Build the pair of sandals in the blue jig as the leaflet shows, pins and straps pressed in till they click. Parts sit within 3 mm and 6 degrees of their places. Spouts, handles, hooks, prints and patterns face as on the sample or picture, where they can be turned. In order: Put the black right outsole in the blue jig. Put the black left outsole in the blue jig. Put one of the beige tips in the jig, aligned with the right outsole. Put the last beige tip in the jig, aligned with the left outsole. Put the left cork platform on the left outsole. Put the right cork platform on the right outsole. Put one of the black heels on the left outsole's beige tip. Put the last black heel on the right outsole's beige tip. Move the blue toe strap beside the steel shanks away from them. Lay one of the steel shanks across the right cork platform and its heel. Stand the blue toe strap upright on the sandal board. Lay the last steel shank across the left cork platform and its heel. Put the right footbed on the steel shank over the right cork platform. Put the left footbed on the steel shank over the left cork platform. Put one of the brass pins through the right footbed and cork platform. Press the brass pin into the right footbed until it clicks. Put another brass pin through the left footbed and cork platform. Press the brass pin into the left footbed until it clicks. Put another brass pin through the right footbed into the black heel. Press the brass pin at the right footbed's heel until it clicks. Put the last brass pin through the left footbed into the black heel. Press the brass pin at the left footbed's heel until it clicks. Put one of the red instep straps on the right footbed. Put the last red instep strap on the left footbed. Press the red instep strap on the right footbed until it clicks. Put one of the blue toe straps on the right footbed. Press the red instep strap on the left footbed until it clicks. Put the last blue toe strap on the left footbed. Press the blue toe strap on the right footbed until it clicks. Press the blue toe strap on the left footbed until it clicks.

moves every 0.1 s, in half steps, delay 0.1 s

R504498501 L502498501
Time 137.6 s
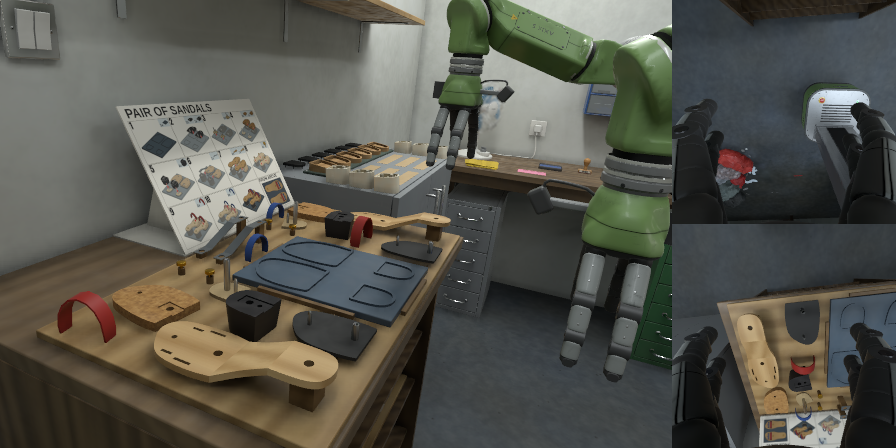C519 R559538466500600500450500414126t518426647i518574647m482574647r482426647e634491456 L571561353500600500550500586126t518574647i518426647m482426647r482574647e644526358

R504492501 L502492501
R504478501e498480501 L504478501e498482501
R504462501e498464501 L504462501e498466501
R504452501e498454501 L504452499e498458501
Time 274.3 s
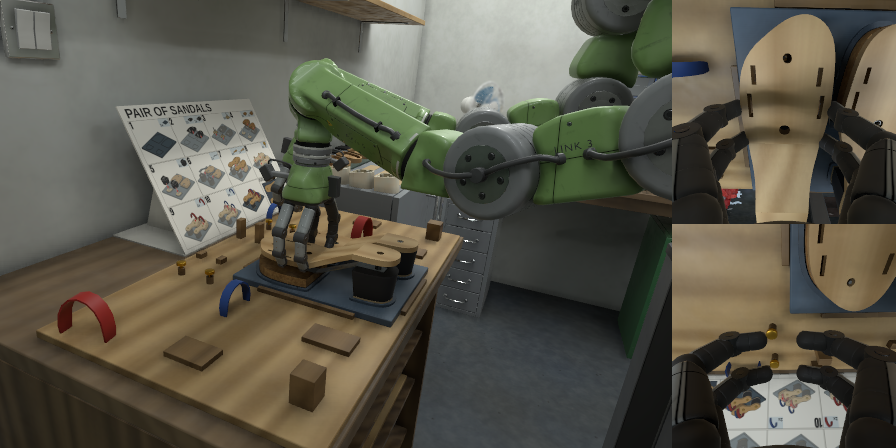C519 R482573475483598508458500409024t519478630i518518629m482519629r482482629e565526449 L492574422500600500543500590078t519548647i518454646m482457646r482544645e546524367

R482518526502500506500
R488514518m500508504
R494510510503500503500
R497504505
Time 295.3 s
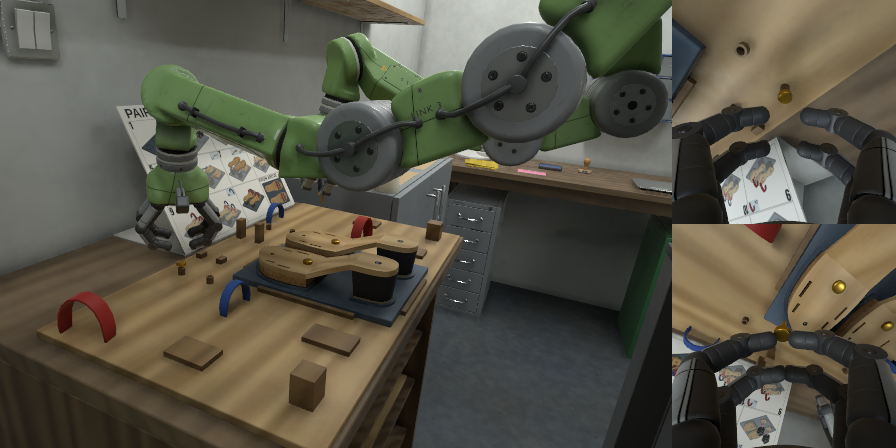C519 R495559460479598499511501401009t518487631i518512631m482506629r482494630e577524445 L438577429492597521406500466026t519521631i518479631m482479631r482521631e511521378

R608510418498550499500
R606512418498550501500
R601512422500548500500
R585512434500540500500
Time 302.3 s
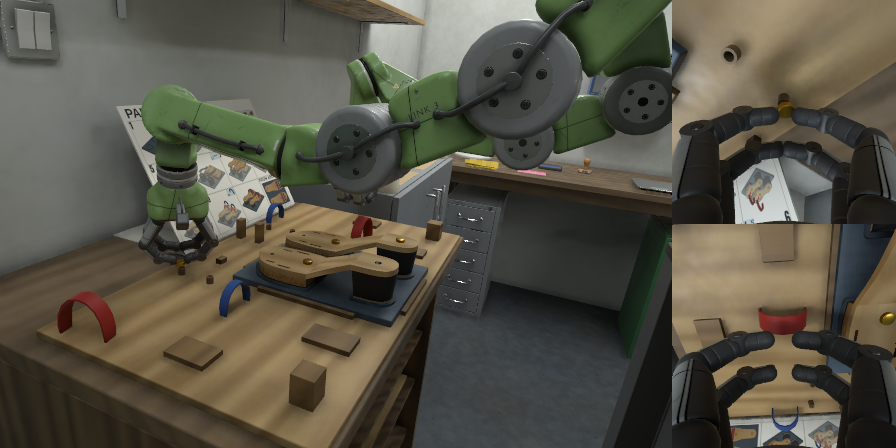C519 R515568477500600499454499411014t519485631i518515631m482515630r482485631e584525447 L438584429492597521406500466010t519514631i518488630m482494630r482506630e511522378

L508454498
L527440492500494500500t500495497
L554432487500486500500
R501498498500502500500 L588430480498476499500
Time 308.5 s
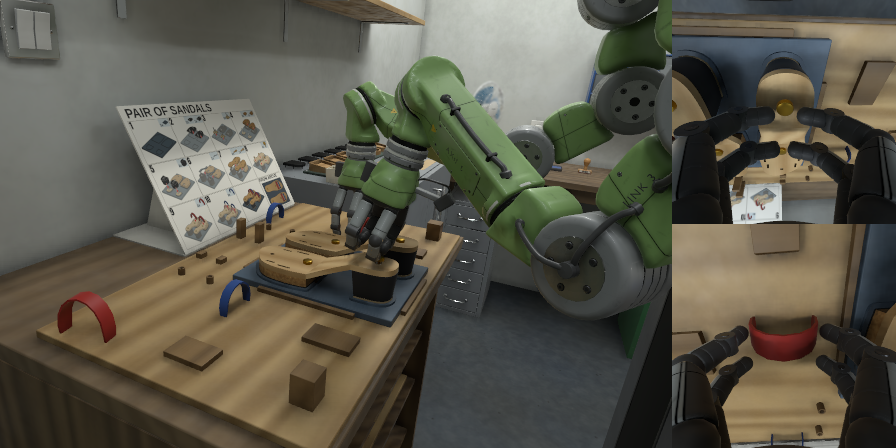C519 R515582477500600500453499411063t518461647i518540647m482539647r482461647e585532447 L516568411478597508457497410014t519515631i518485631m482490630r482511630e565540346

Rt500512497i500480496m500482496r500518496 Lt500494500i500506499m500505500r500495500
Rt500521495i500469492m500471492r500529492 Lt500496500i500506500r500496500
Rt500521495i500469492m500475493r500525493 L502500499t500497500
Rt500525494i500466491m500481494r500518494 L502502499t500501500i500501500m500502499r500498499
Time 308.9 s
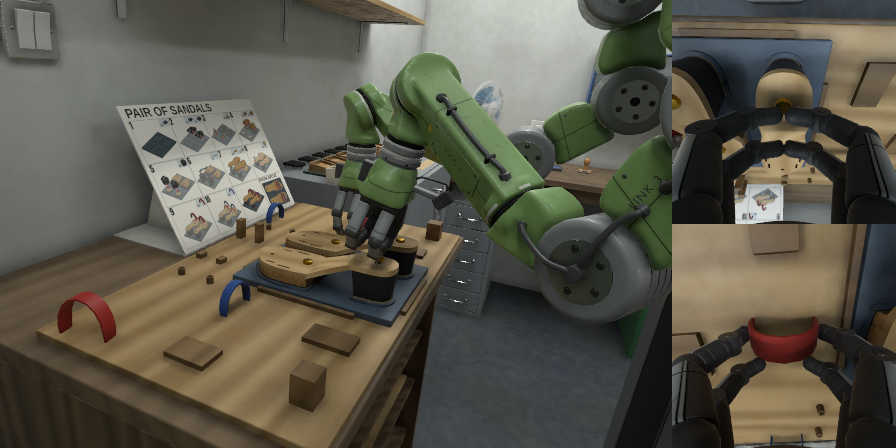C519 R515582477500600500454499411060t518462646i518538646m482518642r482482642e585532447 L516568410480597510457500410000t519507631i518492631m482494631r482507632e565540346

Rt500519497i500474495m500499501r500501501 L502506499t500497497i500505496m500507496r500492495
Rt500515498i500479497m500509504r500491504 L501514498t500493495i500511492m500514491r500486491
Rt500512499i500483498m500515506r500485506 L501528498t500488492i500517488m500519486r500481486
Rt500509499i500486498m500514504r500486504 L501538498t500490495i500516490m500519487
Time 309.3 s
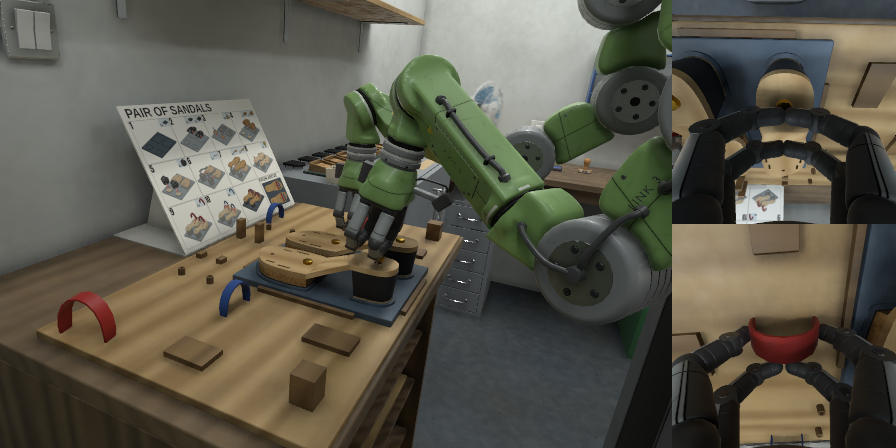C519 R515582477500600500454499411060t518463646i518539646m482511641r482489641e585532447 L516568411480597510457500410000t519506628i518494629m482494631r482506631e566541346

Rt500508500i500488499m500511503r500489503 L501540498
Rt500507499i500490499m500508501r500492501 L501532498
Rt500506499i500491499m500506501r500494501 Li500515493
Ri500492499 L501522496i500515494
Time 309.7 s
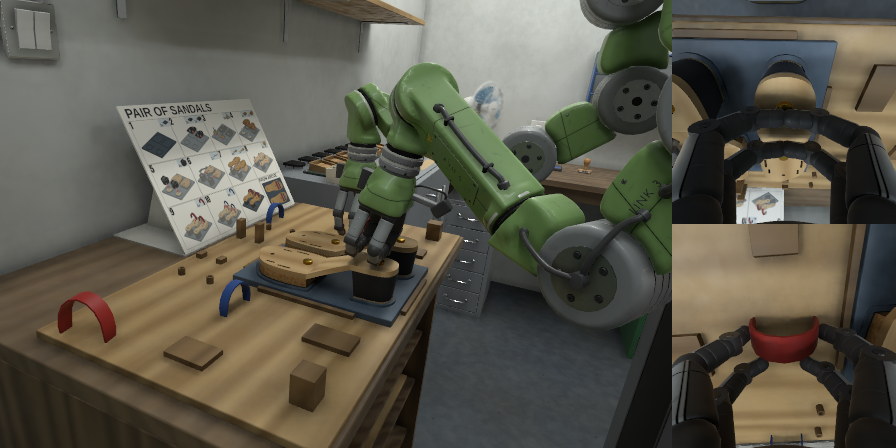C519 R516582476499600500454499411061t518462647i518539647m482526645r482473646e585532447 L516571411480597510457501410000t519505626i518494626m482495630r482505630e566542346

Rt500507499i500490499m500501500r500499500 L501510496
Rt500511499i500484498m500494499r500506499 L501500498
Rt500515497i500477496m500487497r500513497 L501498498
Rt500517497i500474495m500486496r500514496 Li500516491
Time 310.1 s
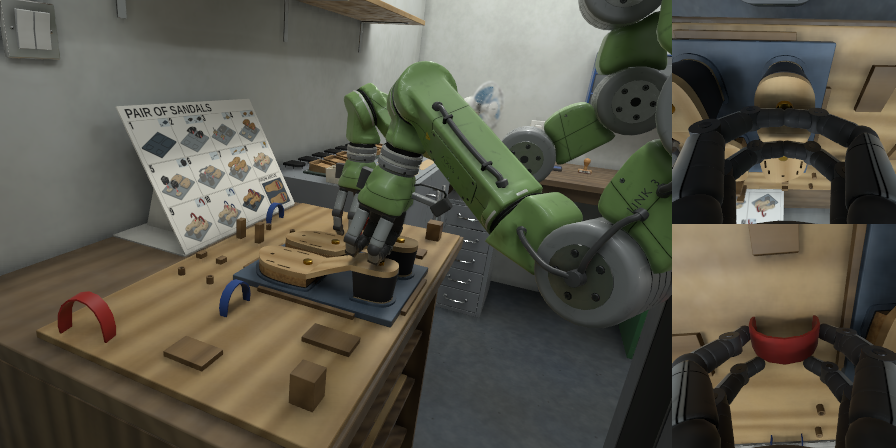C519 R515582477500600500453499411061t518463647i518540647m482526645r482474645e585532447 L516570411481598509457500410000t519505628i518495628m482495630r482505630e566541346

Rt500514497i500478496m500494498r500506498
Rt500511498i500483497m500503501r500497501
R500498500t500508499i500487499m500510503r500490503 Li500515491m500518488
R500490500t500506500i500489499m500510503r500490503 L501500498t500495497i500510494m500512492r500488491
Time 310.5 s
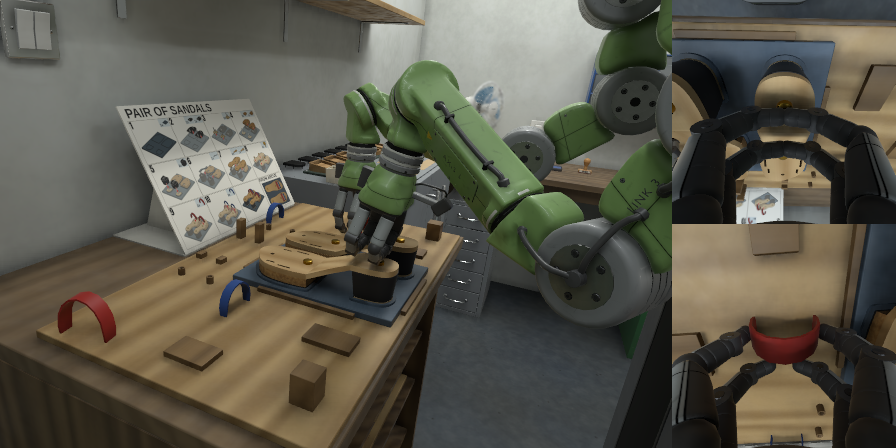C519 R515582477500600499454499411061t518463647i518539647m482517643r482482643e585532447 L516570411480597510457500410000t519505628i518495629m482495630r482505630e566541345

R498474494i500490499m500508502r500492502 L499496498t500504500i500499499m500500497r500500497
R488448479t500505499i500491499m500506501r500494501 L495486495500502500500t500509502i500491502m500491500r500509500
R472426460500498500500t500505499i500492499 L483476492498508501500t500509502i500490502m500490501
R450434433500494500500t500506499i500490499m500501500r500499500 L454476484496520499500i500492502r500508501
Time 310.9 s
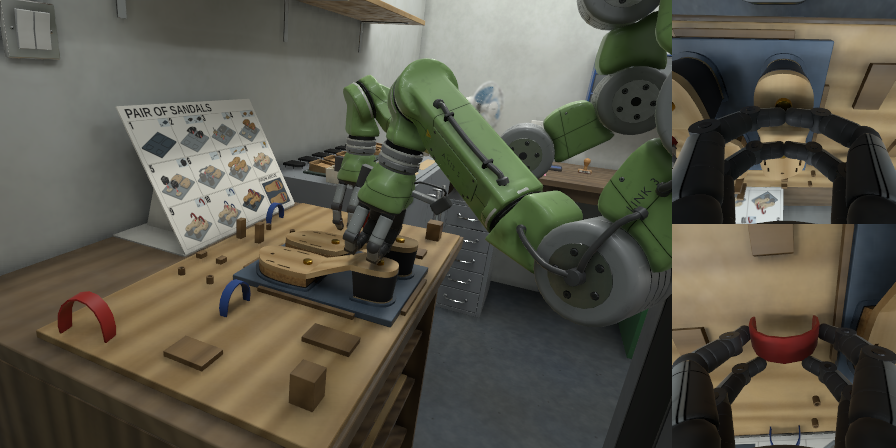C519 R513575474499600500454499411062t518462647i518539647m482528646r482471646e583528446 L515568410480598510456500410004t519511630i518491629m482492629r482509629e565540346

R434456413500494500500t500510499i500485498m500495499r500505499 L422484474491532498500r500504501
R430482407499494498500t500515498i500478496m500488497r500512497 L395492465489542499500
R437498418t500520496i500471494m500482495r500518495 L380496463489550497500
R457514442498496501500t500517497i500475495m500489497r500511497 L373498461487554497500
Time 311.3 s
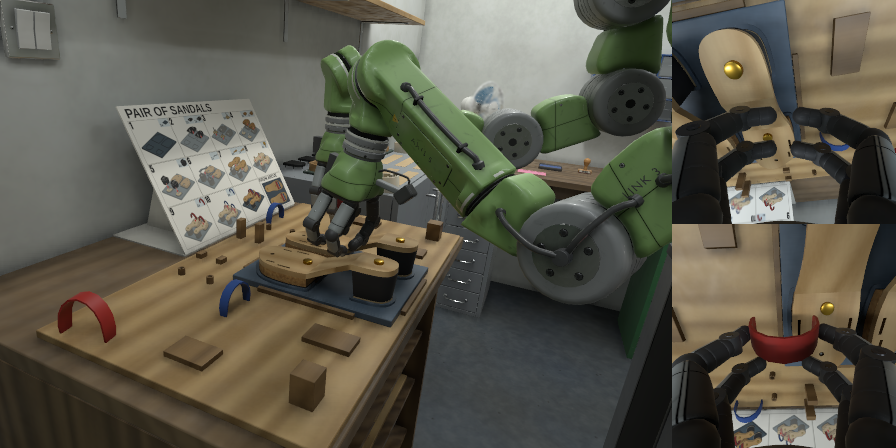C519 R500567457501600500457500409061t518463647i518539647m482522644r482477645e572525443 L497565404484598508434496425014t519515631i518485630m482485631r482515631e557536354

R476522467t500513498i500481497m500500501r500500501 L375496460487554497500
R494516487t500510499i500485498m500509503r500491503 L377496460489554499500
Rt500508499i500487498m500511503r500489503 L377496460491554498500
Rt500507499i500489499m500509502r500490502 L377496462491554498500
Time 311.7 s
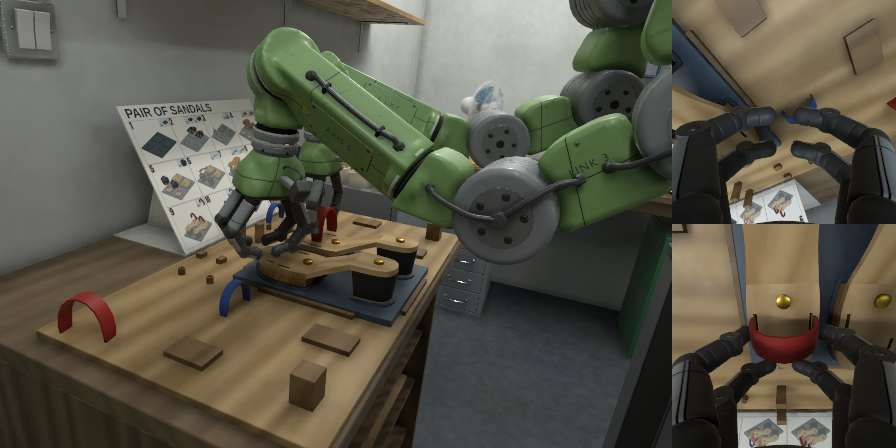C519 R495570450500600500459500409061t518462647i518539647m482518644r482482644e570526442 L474565397490599505412494452014t519515631i518485630m482485631r482515631e544531359

R502498499t500506499i500491499m500507501r500493501 L375496460491554496500
Rm500506501r500495501 L373498461493554496500
Rt500505499i500492499r500496500 L375498462495552495500
Rt500508499i500489499m500500499r500500499 L386500465495548497500
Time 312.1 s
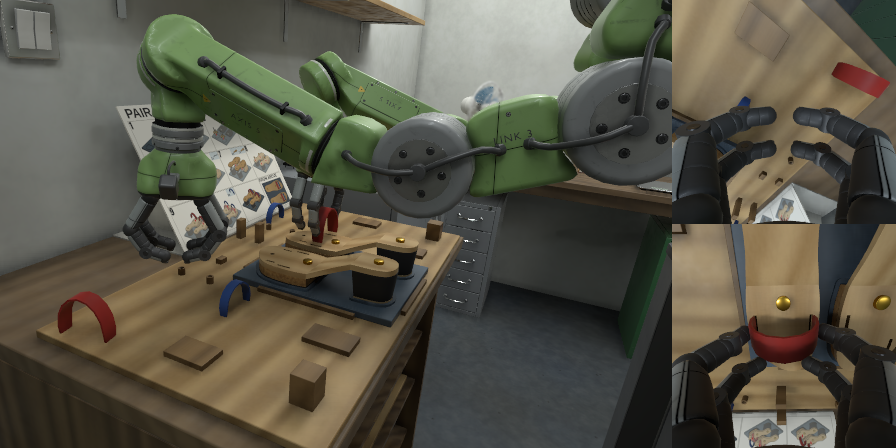C519 R495570450500600499459499409062t518462647i518539647m482528646r482472646e570526442 L444565387497600502400497494014t519515631i518485630m482485631r482515631e515518363

Rt500512498i500484497m500493498r500506498 L405502471496542499500
Rt500517497i500477495m500486496r500514496 L436510480498530501500
Rt500520496i500472494m500483496r500517496 L466516491499516502500
Rt500517497i500476495m500491498r500509498 L489512499499506502500
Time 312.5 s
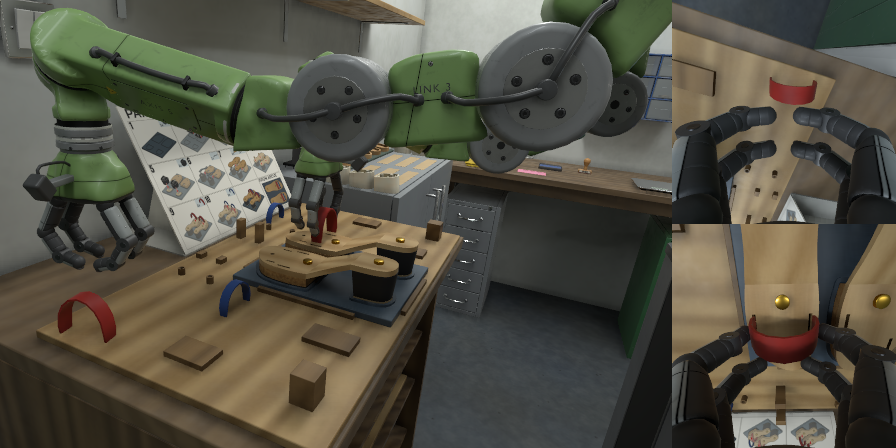C519 R495570450500600499459499409060t518462647i518539647m482520644r482479643e570526442 L426567381501600500402501521014t519515631i518485630m482485631r482515631e501509363

Rt500513498i500481497m500502501r500498501
Rt500510499i500485498m500509503r500491503
Rt500508499i500487498m500511503r500489503 L502500501
Rt500507499i500489499m500510502r500491502
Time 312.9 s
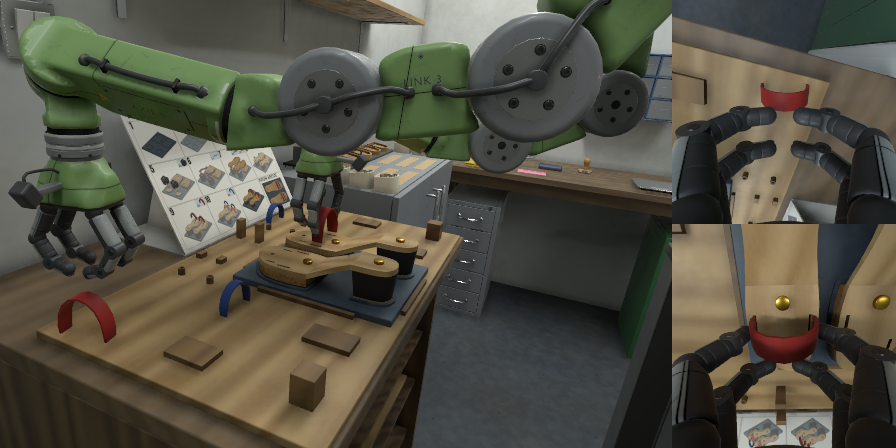C519 R495570450500600499459499409061t518462647i518539647m482519644r482480644e570526442 L425568381500600500402500522014t519515631i518485630m482485631r482515631e501509363

Rt500507499i500491499m500507501r500493501
Rt500506499i500492499m500506501r500494501
L504496501
R504498501t500509499i500486498m500497500r500503500
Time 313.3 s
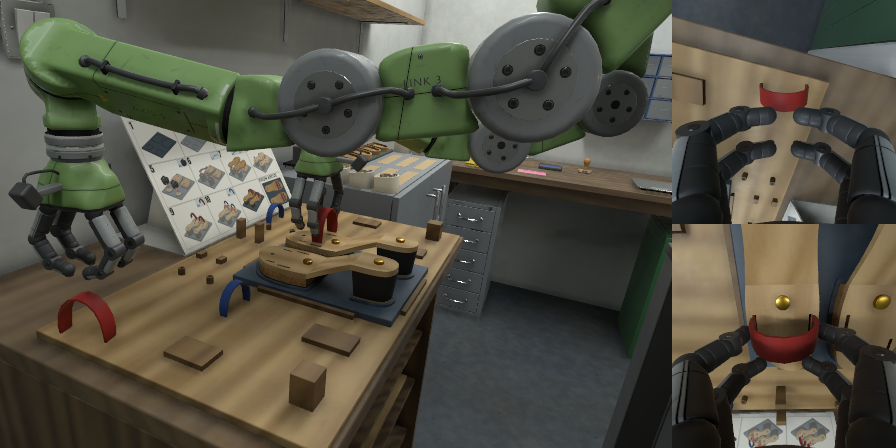C519 R495570450500600499459499409062t518462647i518539647m482528646r482471646e570526442 L425569381500600500402500522014t519515631i518485630m482485631r482515631e501509363

Rt500513498i500480497m500490498r500510498 L504496501
Rt500518497i500474495m500484496r500516496
R502500501t500516497i500477495m500489497r500510497
Rt500512498i500482497m500499500r500501500
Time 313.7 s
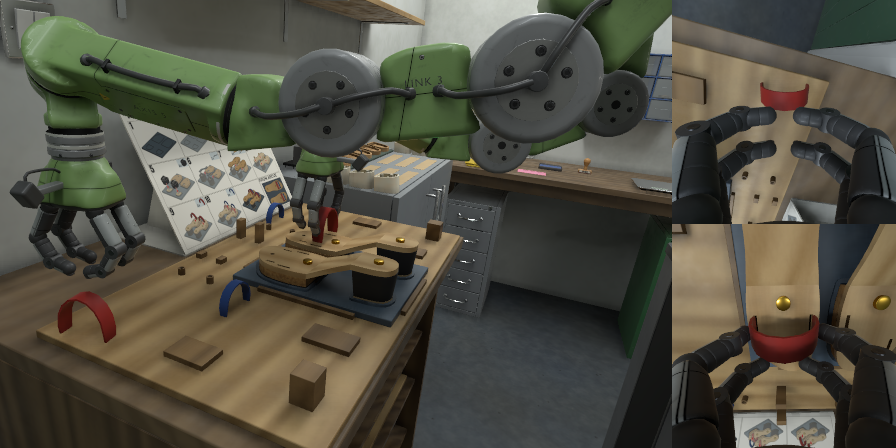C519 R495570450500600499459499409060t518462647i518539647m482521644r482479644e570526442 L425568381500600500402500522014t519515631i518485630m482485631r482515631e501509363

Rt500511499i500484498m500506502r500494502 Lt500502502i500497502m500497502r500502502
Lt500514511i500485511m500485511r500515511
Lt500534517i500464518m500464518r500536518
Rt500511498m500501500r500499500 Lt500551513i500451514m500451514r500549514
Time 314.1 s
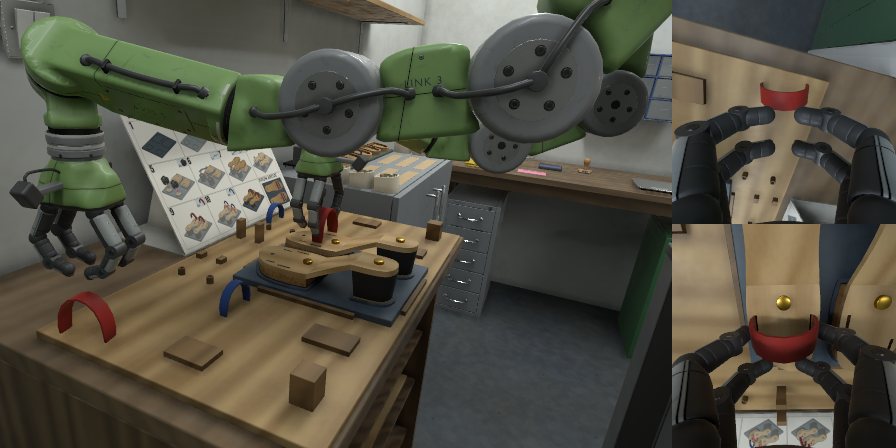C519 R495570450500600499459499409061t518462647i518539647m482521645r482478645e570526442 L425568381500600500402500522029t519522638i518478637m482478637r482522637e501509363

Lt500541506i500456506m500456506r500545506
Lt500528499i500472499m500472499r500529499
Li500487498m500487498
hold
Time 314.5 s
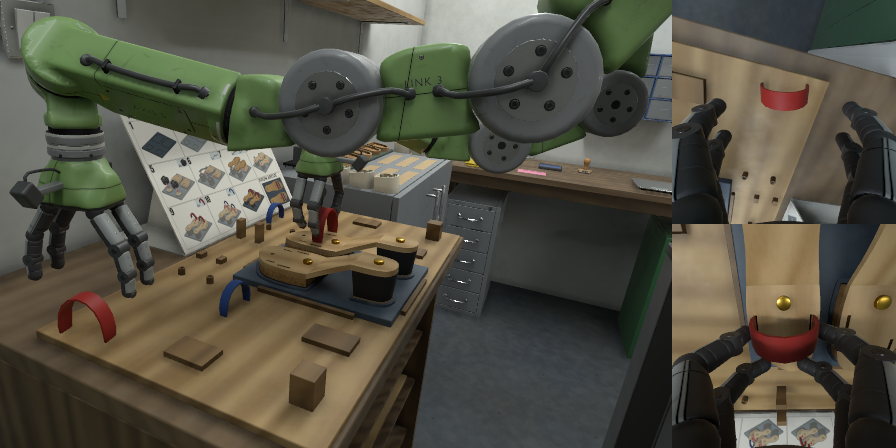C519 R495570450500600499459499409061t518463647i518539647m482521645r482478645e570526442 L425568381500600500402500522122t519569648i518431648m482431648r482570648e501509363

Lr500500499
R502500501t500509499i500486498m500503501r500497501 Lt500491500i500505500m500505500r500494500
R501502502t500507499i500488498m500505501r500495501 L502500501t500487500i500511500m500511500r500489500
R501504502501502502500t500506499i500490499m500506501r500494501 Li500511499m500511499r500489499
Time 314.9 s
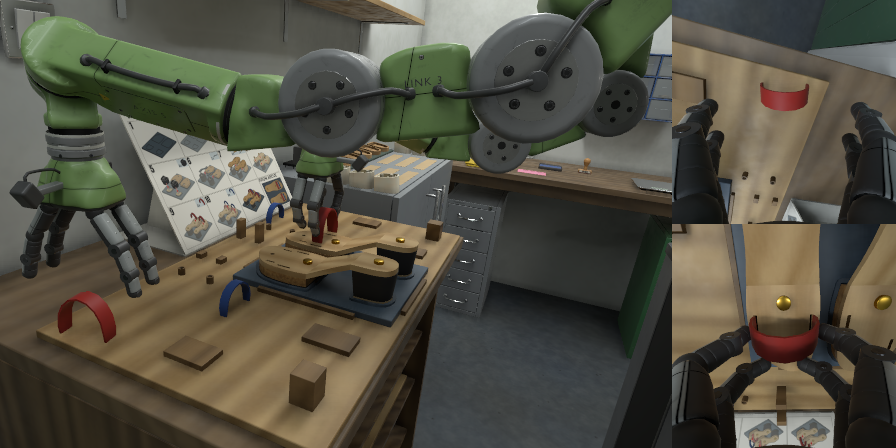C519 R495571450500600499459499409061t518462647i518539647m482522645r482478645e570526442 L425568381500600500402500522126t519573647i518427647m482427647r482572647e501509363

R501506502i500491499m500506501r500494501 Lt500492499i500510499m500510499r500490499
R502508501501500502500t500505499i500492499 Lt500494499i500510499m500510499r500490499
R502508501t500507499i500490499m500502500r500498500 L504498499t500495500i500512500m500511500r500489500
R502510499t500510499i500485498m500496499r500505499 Lt500495500i500511500m500512500r500488500
